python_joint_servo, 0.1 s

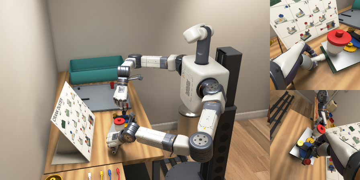R joints 84 38 -77 109 87 -63 0, 496 -25 119, 2 0 -100, 34 94 0, 0, tips 15 46 123, 23 50 124, 6 47 123, -10 43 56, -22 42 51. L joints 67 57 -75 99 92 -43 23, 568 165 31, -18 -47 -87, -93 36 0, 13, tips 10 -32 123, 18 -60 124, 6 -60 125, -11 -43 56, -22 -42 51. Torso joints 606. Base. Camera 676 1303 926, -16 -88 -45, -98 20 -2
right.servo_j([1.458, 0.662, -1.350, 1.899, 1.523, -1.093, -0.003])
right.gripper.move(0.000)
right.move_thumb(0.015, 0.046, 0.123)
right.move_index(0.023, 0.050, 0.124)
right.move_middle(0.006, 0.047, 0.123)
right.move_ring(-0.010, 0.043, 0.056)
right.move_little(-0.022, 0.042, 0.051)
left.servo_j([1.166, 0.992, -1.312, 1.724, 1.608, -0.745, 0.395])
left.gripper.move(0.013)
left.move_thumb(0.010, -0.032, 0.123)
left.move_index(0.018, -0.060, 0.124)
left.move_middle(0.006, -0.060, 0.125)
left.move_ring(-0.011, -0.043, 0.056)
left.move_little(-0.022, -0.042, 0.051)
torso.move(0.606)
base.move(0.000, 0.000, 0.000)

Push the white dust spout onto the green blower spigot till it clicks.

right.servo_j([1.429, 0.660, -1.370, 1.891, 1.504, -1.071, -0.014])
right.move_thumb(0.022, 0.086, 0.097)
right.move_index(0.018, 0.033, 0.115)
right.move_middle(0.004, 0.030, 0.112)
right.move_ring(-0.011, 0.043, 0.056)
right.move_little(-0.021, 0.042, 0.052)
left.servo_j([1.167, 0.972, -1.320, 1.733, 1.595, -0.745, 0.419])
left.gripper.move(0.001)
left.move_thumb(0.022, -0.078, 0.097)
left.move_index(0.020, -0.037, 0.114)
left.move_middle(0.004, -0.035, 0.111)
left.move_little(-0.021, -0.042, 0.051)
torso.move(0.604)
